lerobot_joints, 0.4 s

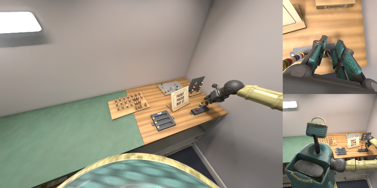R joints 117 74 54 113 78 58 -142, 729 -457 110, 41 3 -91, 8 -100 0, 24. Torso joints 666. Base. Camera 133 10 669, 73 10 -68, 14 -99 0
{"j1.pos": 116.9, "j2.pos": 73.6, "j3.pos": 53.7, "j4.pos": 112.6, "j5.pos": 78.1, "j6.pos": 57.8, "j7.pos": -142.3, "grip.pos": 22, "t1.pos": 665.6, "forward.pos": 0.0, "left.pos": 0.0, "turn_left.pos": 0.0}

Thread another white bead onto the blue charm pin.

{"j1.pos": 121.0, "j2.pos": 73.7, "j3.pos": 57.4, "j4.pos": 112.6, "j5.pos": 82.6, "j6.pos": 64.5, "j7.pos": -143.4, "grip.pos": 22, "t1.pos": 665.1, "forward.pos": 0.0, "left.pos": 0.0, "turn_left.pos": 0.0}
